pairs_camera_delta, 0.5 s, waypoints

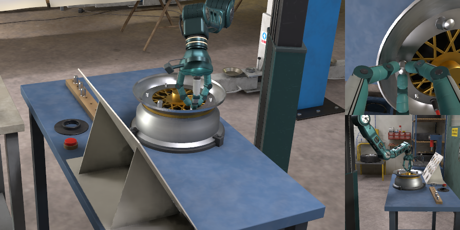R 60 -36 1629, -4 90 44, -7 -44 90, 13, tips 0 -15 152, 12 7 152, -13 8 152. Base. Camera 813, 4 -90 -44

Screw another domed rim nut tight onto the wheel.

position x=+0 y=+0 z=-1 rotation rx=+2.5 ry=-53.8 rz=-26.1 grip=-2 thumb thumb_x=+0 thumb_y=+3 thumb_z=-2 index index_x=-4 index_y=-2 index_z=-2 middle middle_x=+5 middle_y=-3 middle_z=-4
